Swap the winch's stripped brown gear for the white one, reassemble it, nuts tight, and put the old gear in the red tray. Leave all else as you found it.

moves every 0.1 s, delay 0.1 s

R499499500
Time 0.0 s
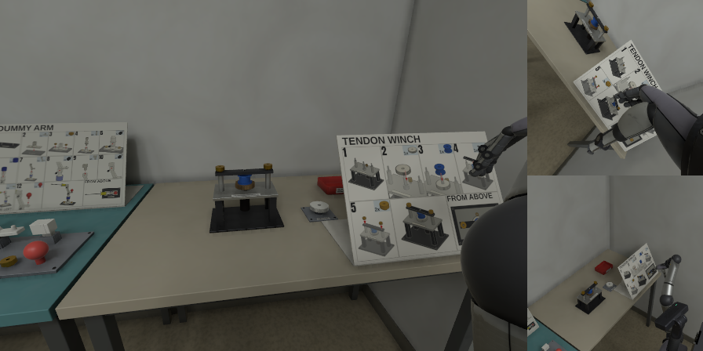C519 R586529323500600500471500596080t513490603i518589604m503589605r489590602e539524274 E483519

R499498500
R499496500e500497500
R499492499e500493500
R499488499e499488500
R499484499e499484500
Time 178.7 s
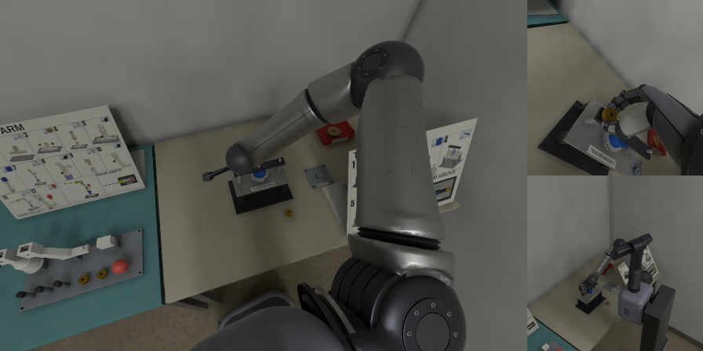C557 R479644346499600499488501599017t512525604i520555605m505554604r492534553e539549318 E476557

R499499500501572499500t504520493m500493497r500500498
R499499500500575499500r500500498
R499499500500575499500r500500498
R499499500500576499500t505521493r500500498
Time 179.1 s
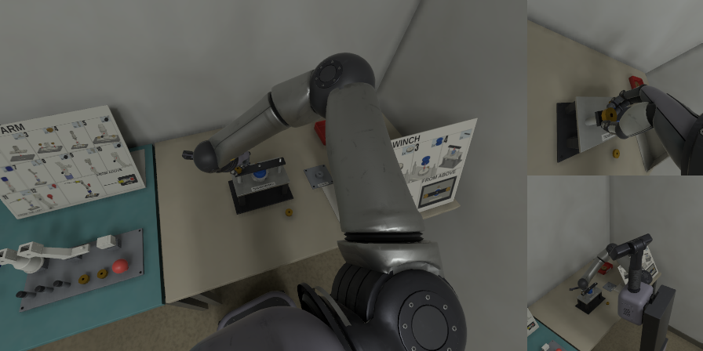C557 R479644347499600500561501579017t511524604i520554605m505553604r492534550e526553320 E476557

R500499500500575499500
R500499500500576500500
R500499500500575500500t506521493r500501499
R500499500500576500500
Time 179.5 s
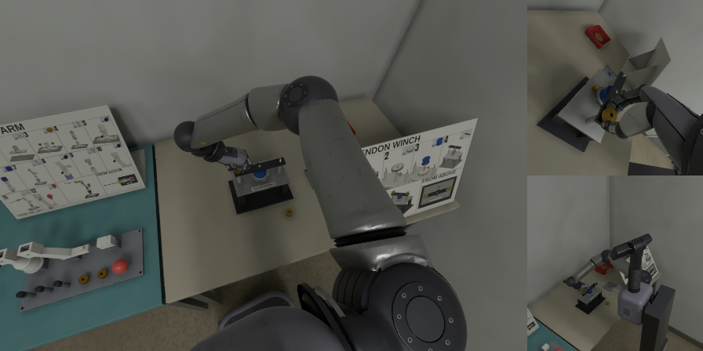C557 R479644347500600500600500508017t510524604i520554605m505554604r492534549e516562320 E476557

R500499500500576500500
R500499500500576500500
R501499500500575500500t507520493i498490497r500501499
R501499500500575500500
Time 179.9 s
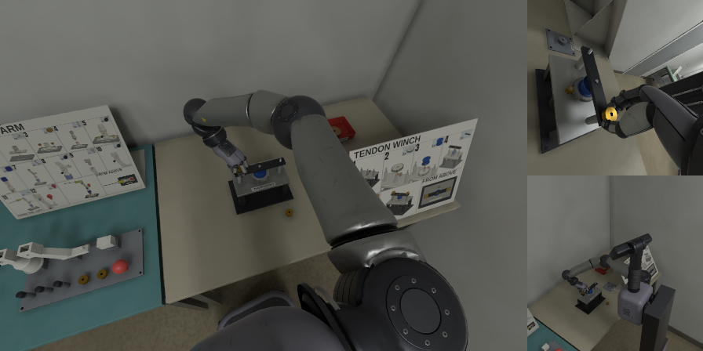C557 R479644346499600501573501431017t511525604i521555605m505554604r492535548e514571319 E476557

R501499499499576500500
R501499500499576500500
R502499499499576500500
R502498499499576500500
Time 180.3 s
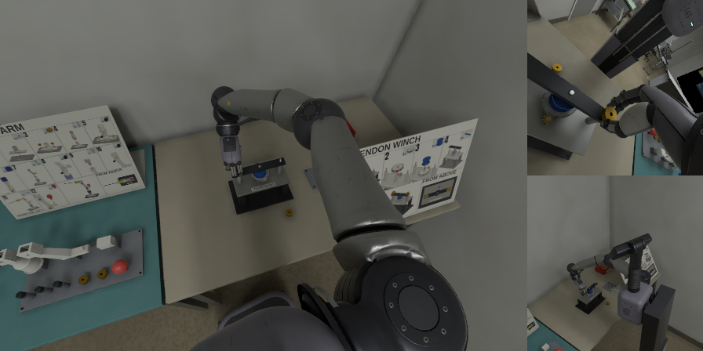C557 R479644346500600501499501400017t513525604i520555605m505554604r492536547e523574321 E476557

R501498499499577500500
R501498499499577500500
R501498498499573501500
R500498498499553502500
